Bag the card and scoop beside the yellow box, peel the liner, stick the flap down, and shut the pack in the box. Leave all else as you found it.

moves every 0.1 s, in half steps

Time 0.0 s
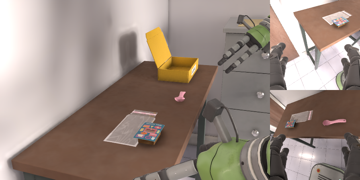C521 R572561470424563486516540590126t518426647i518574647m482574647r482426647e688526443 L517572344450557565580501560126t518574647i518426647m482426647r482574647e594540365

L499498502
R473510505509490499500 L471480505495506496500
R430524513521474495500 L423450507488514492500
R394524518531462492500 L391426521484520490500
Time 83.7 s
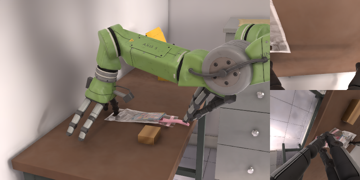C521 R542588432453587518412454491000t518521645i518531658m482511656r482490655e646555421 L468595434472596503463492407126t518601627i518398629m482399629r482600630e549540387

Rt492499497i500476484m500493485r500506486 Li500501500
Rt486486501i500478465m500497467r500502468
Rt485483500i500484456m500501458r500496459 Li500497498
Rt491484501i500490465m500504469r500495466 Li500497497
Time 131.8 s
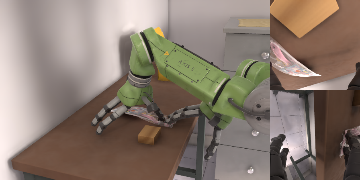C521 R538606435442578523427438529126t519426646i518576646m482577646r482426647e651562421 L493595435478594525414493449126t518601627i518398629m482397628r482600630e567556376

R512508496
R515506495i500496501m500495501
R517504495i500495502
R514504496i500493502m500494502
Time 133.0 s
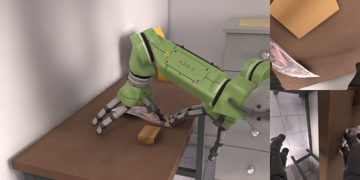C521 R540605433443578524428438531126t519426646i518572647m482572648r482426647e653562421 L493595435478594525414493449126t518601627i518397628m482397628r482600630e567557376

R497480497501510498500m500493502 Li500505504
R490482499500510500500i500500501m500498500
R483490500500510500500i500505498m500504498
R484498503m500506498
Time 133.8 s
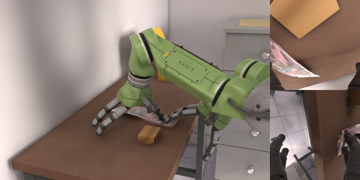C521 R537605433445579529430438536126t519425646i518574647m482574647r482426647e648561420 L493595435478594525414494449126t518601627i518398628m482397628r482600630e567556376

R502514501
R502514501 L501508498
R502516501
R502514501i500497501
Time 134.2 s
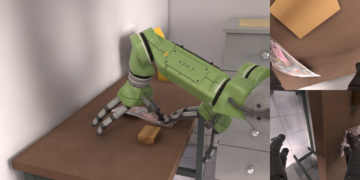C521 R537607433444578529431437536126t519425646i518578645m482578645r482426647e648561420 L494595435478594525414494449126t518601627i518399629m482397628r482600630e567556376

Rm500495502
Ri500494503m500493503 Li500503502
Ri500493503
Ri500492504m500491504
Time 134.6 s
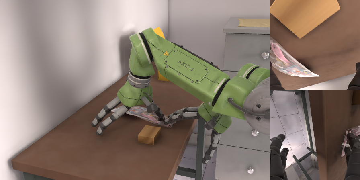C521 R537607433444577529432437536126t519425646i518578645m482579645r482426647e649562420 L493595435479594525414494449126t518601627i518399629m482397628r482600630e567556376

R507508498i500491504m500490504 Li500502502
R515510495i500490504
R520510492m500489504
R525510490i500489504m500488505
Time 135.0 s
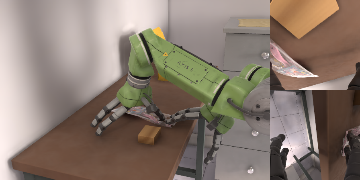C521 R538607433444577529432437536126t519425646i518578645m482578645r482426647e650562420 L493595435479594525414494449126t518601627i518396627m482397628r482600630e567556376

R525508490i500487504 L503506499498500506500i500505504
R525510490m500487505 Li500506505
R525510490i500486505m500486505 Li500507505
R527512490 Li500507506
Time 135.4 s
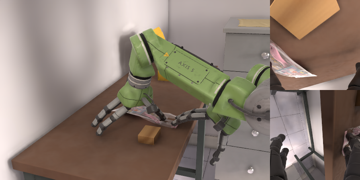C521 R542607430444577529432437536126t519425646i518577645m482577646r482426647e654562420 L494595435479594525414494450126t518601627i518396627m482397628r482600630e567557375

R522512493i500486505m500485505 Li500508506
Li500508506
Ri500486505m500485505
Ri500486505m500485505 Li500508506
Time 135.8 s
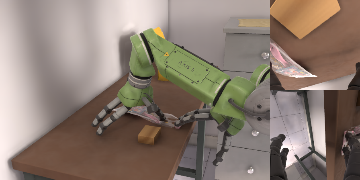C521 R544606430443577529432436536126t519426646i518576646m482575646r482426647e656562420 L494595435479594525414494450126t518601627i518397628m482397628r482600630e567557375

Ri500486505 Li500508506
Ri500485505
R506514500
R513512505498496493500m500485504 Li500508505
R518510510498494493500
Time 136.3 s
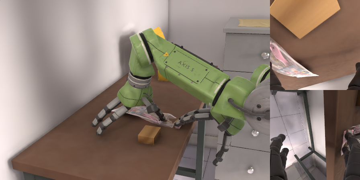C521 R544606430443577529431436535126t519426646i518575646m482574647r482426647e656562420 L493595435479594525414494450126t518601627i518398629m482397628r482600630e567556375

R522512523498494495500
R522514533498496495500
R522514540498496493500m500489504 Li500504503
R521514542498496493500
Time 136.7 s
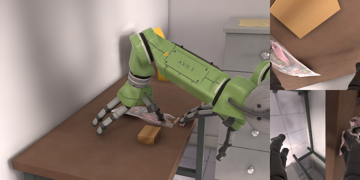C521 R548606435442577527430436532126t519426646i518572647m482572647r482426647e661563421 L494595435479594526414494449126t518601627i518400630m482397628r482600630e567556376

R521514542i500489503
R521514543498498495500m500490503 Li500503503
R521514543498498495500 L501508498i500503503
R521514543498498493500i500490503m500491503 Li500503503
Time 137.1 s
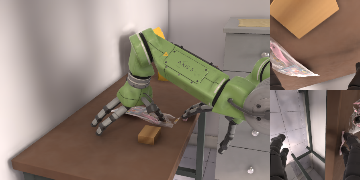C521 R551606444441577525429436530126t519426646i518572647m482572647r482426647e664563422 L493595435479594525414494449126t518601627i518398628m482397628r482600630e566556375

R521514543498498493500
R521514543498498493500i500491503m500492503 Li500505504
R518514545498498495500i500491503
R514512545m500492503
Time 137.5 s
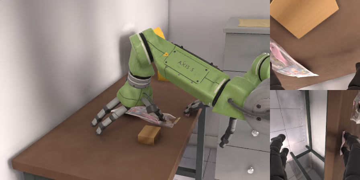C521 R553606451441577524428436529126t519426646i518573647m482573647r482426647e666563422 L493595435478594525414494449126t518601627i518397628m482397628r482600630e567556375

R509512546i500491503
R507512547 Li500505504
R504510542m500492502
R504506531
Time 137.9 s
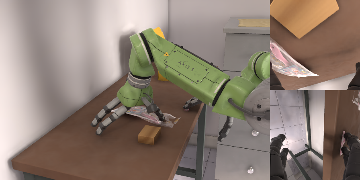C521 R554606461440577523429436528126t519426646i518573647m482573647r482426647e665563423 L493595435478594525414494449126t518601627i518397628m482397628r482600630e567556376

R504502518i500492503m500493502 Li500506504
R504496508
R503486499m500495502
R500476494499500496500i500495502m500497501
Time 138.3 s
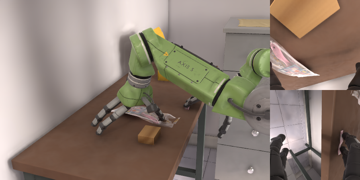C521 R555604463442578523428437529126t519426646i518568649m482568648r482426647e664563424 L493595435479594525414494450126t518601627i518399629m482397628r482600630e567556376

R496464488i500501500m500501500 Li500504503
R494460487i500506498m500506498
R497474490i500507497m500506498
Li500504503
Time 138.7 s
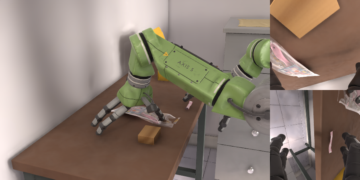C521 R554598461443579523427438529126t519426646i518571648m482572648r482426647e663561424 L493595435479594525414494450126t518601627i518398629m482397628r482600630e567556375

hold
Li500503503
Rt500504500i500497500m500498500r500504500
Rt500510500i500491500m500492500r500509500 L508502496
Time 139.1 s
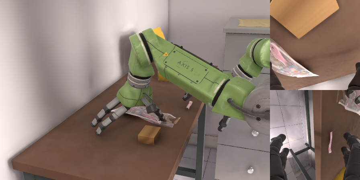C521 R554598461443579523427438529126t519428647i518571647m482572647r482428647e662561424 L493595435478594525414494450126t518601627i518396627m482397628r482600630e567556375

Rt500512500i500488500m500489500r500512500 L515498495
Rt500511500i500489500m500490499r500511500 L524498493i500505504
Rt500508500i500489500m500490499r500511500 L528500493
Rt500506500i500489500m500490500r500511500 L531502492
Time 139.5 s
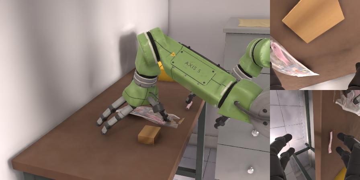C521 R554598461443579523427438529098t519442647i518556647m482558647r482443647e663561424 L497594434477594525414493449126t518601627i518399630m482397628r482600630e570558374

Rt500505500i500490500m500489500r500511500 L531502492i500503502
Rt500505500i500496500m500495500r500504500 L530504494
Rt500507500i500497500m500496500r500504500 L530502494i500502501
Rt500500501i500494500m500494500r500506500 L531502492
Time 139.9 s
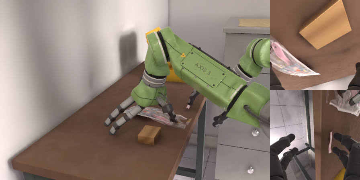C521 R554598461443579523427438529084t519449647i518549647m482550647r482451647e662561424 L503594433477594525414492449126t518601627i518400630m482397628r482600630e574560372

Rt500512500i500475497m500475498r500525497 L531504492i500500501
Rt500501500i500499500m500499500r500500499 L531504492i500499500
Rt500508499i500495500m500494500r500505500 L531504492
Rt500497500i500512501m500512501r500488501 L531502492i500501501
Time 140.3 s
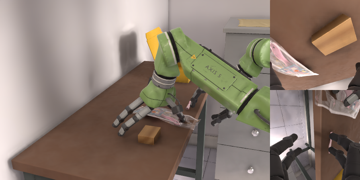C521 R554598461443579523427438529069t519455647i518540647m482540647r482460646e662561424 L509595431477594525414492449126t518601627i518397628m482397628r482600630e578562370

Rt500498500i500508500m500508500 L530502494i500502501
Rt500497500r500493500 L525500494
L521498495
L514496496
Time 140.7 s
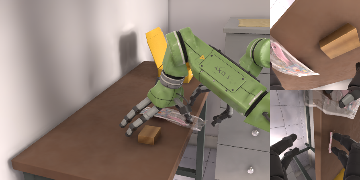C521 R554598461443579523427438529080t519452647i518548647m482548647r482453647e662561424 L513594430477594524414492449126t518601627i518399630m482397628r482600630e582563368

L507494498
L501490498
L501488496498498499500i500498499
L506486489497484497500
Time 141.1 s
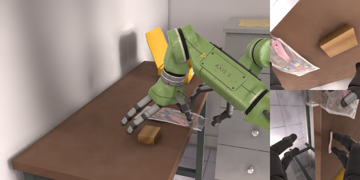C521 R554598461443579523427438529080t519452647i518548647m482548647r482452647e662561424 L514593430477595523415492448126t518601627i518398629m482397628r482600630e582563368

L509484482495470496500
L511482476494462494500
R504498495 L511482474494462494500
R509494480 L511480476494462494500
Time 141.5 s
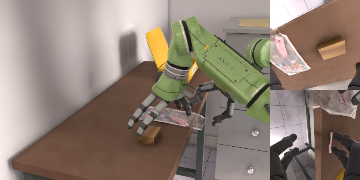C521 R554598460443579523427438529080t519452647i518548647m482548647r482452647e663561424 L516589425476596513431493428126t518601627i518398629m482397628r482600630e582561369

R515490463 L511482476494462494500
R516488455 L510482478494462494500
R512490455 L507484479494462492500
R504492459 L502486484494464492500
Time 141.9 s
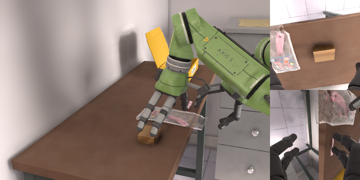C521 R557596451443579523427438529080t519452647i518548647m482548647r482452647e667560422 L517586420479598503453492412126t518601627i518398629m482397628r482600630e582556370

R494494462 L491490490494468494500
R485496463 L471494503497482497500
R480496465 L455498514
R478494467 L445500523
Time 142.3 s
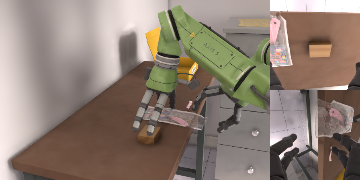C521 R554595445443579523427438529080t519452647i518548647m482548647r482452647e665560422 L512585420481598498463491407126t518601627i518398629m482397628r482600630e577552373

R479496465 L441502528
R479496465 L439504529
R479496465 L437504529
R478496467 L439504529
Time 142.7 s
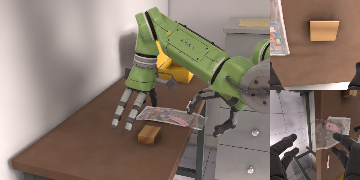C521 R548594437443579523427438529080t519452647i518548647m482548647r482452647e661559422 L497586427482598498463491407126t518601627i518398629m482397628r482600630e567547380

R479498469 L444502527501500503500
R488498481 L467500516
hold
hold
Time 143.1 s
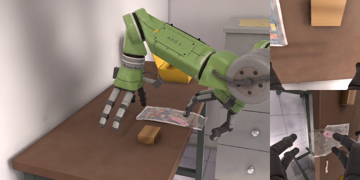C521 R546594434443579523427439529080t519452647i518548647m482548647r482452647e658559421 L491587430481598498463491407126t518601627i518398629m482397628r482600630e561544384

hold
hold
L499516515
R499498502 L497534527
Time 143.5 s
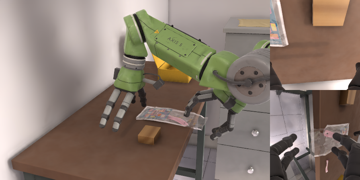C521 R546594434443579523427438529080t519452647i518548647m482548647r482452647e658559421 L491589432481598499463491407126t518601627i518398629m482397628r482600630e561544384

R490496509500502500500 L500536525
R479496516500506500500 L502528513
R474496520500508500500 L503520503
R474494520500506500500 L503512499
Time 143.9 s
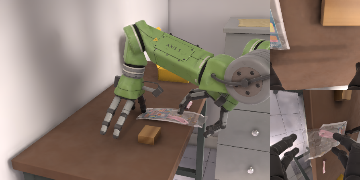C521 R541594437444579525428439532080t519452647i518548647m482548647r482452647e653558421 L490595435481598498463491407126t518601627i518398629m482397628r482600630e561545386

R476492519500506500500 L501504498
R479490518499506502500
R487486512 L503500499i500501500
R496482505
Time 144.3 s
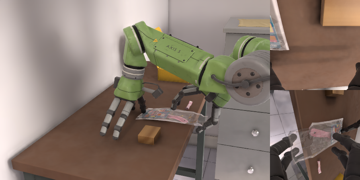C521 R538592441444579526429438534080t519452647i518548647m482548647r482452647e648557422 L490595435481598499463492407126t518601627i518397628m482397628r482600630e561545386

R500476500
R503474499 L503500499
R501476498
R497478501
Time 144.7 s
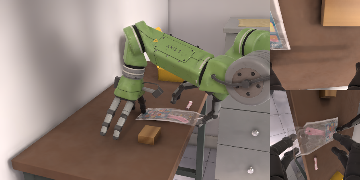C521 R538587441444579526429438534080t519452647i518548647m482548647r482452647e648556422 L490595435481598499463492407126t518601627i518399629m482397628r482600630e561545385

R492480504
R492482506
R489484507 Li500498499
R487486506 Li500498498
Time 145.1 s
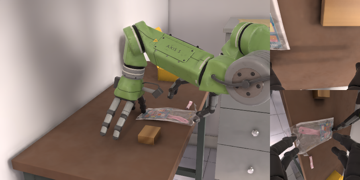C521 R535583442444579526429438534080t519452647i518548647m482548647r482452647e645554422 L490595434481598499463492407126t518601627i518397628m482397628r482600630e561545385

R492490504
R497496501
hold
Li500499499
hold
R497500497
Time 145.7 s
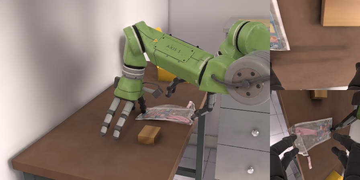C521 R534583442444579526429438534080t519452647i518548647m482548647r482452647e643554422 L490595435481598499463492407126t518601627i518398629m482397628r482600630e561545385

R489500494
R485500495 Li500499499
R486502497
R485500499
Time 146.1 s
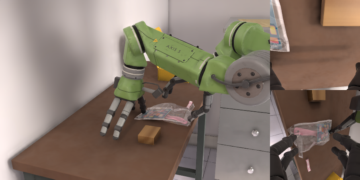C521 R531583441444579526429438534080t519452647i518548647m482548647r482452647e641553422 L490595434481598499463492407126t518601627i518398628m482397628r482600630e561545385

R487502500
R487502502
R488504504
R487504506
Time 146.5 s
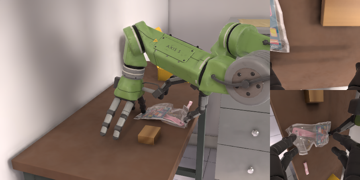C521 R528584442444579526429439534081t519451647i518548647m482548647r482452647e638552422 L490595435481598499464492407126t518601627i518398628m482397628r482600630e561545385

R488506504
R490508503t500502499
R494508500
R498506499
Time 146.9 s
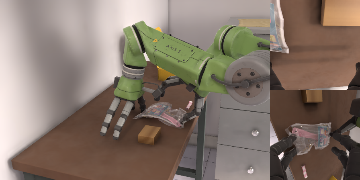C521 R526586442444579526429439534080t519452646i518548647m482548647r482452647e636552423 L490595435481598499464492407126t518601627i518397628m482397628r482600630e561545386

hold
Rt499501501
Rt499500501
hold
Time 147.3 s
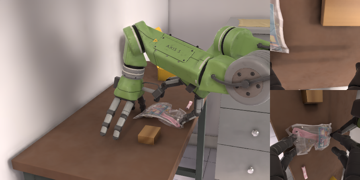C521 R526586442444579526429438534079t518453646i518548647m482548647r482452647e636552423 L490595435481598499464492407126t518601627i518397628m482397628r482600630e561545385

R506498500
R513498500
R517498500
R517498500t501500500
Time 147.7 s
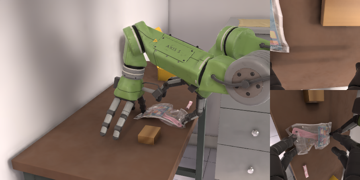C521 R527586442444579526429438534079t518453647i518548647m482548647r482452647e638553423 L490595435481598499463492407126t518601627i518397628m482397628r482600630e561545385

R517498500
R517500500
R517500500
R518498498
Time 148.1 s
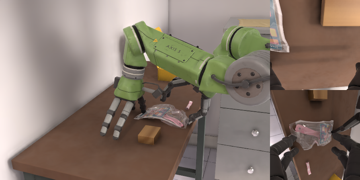C521 R531586442444579526429438534079t519452647i518548647m482548647r482452647e641554422 L490595435481598499463492407126t518601627i518397628m482397628r482600630e561545385

R519496494
R522498493
R522498493
R519498494
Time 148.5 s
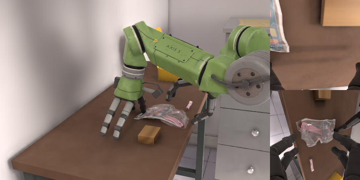C521 R535585441444579526429438534079t519452647i518548647m482548647r482452647e645555422 L490595435481598499463492407126t518601627i518397628m482397628r482600630e561545385

R512498496
hold
hold
Li500501500
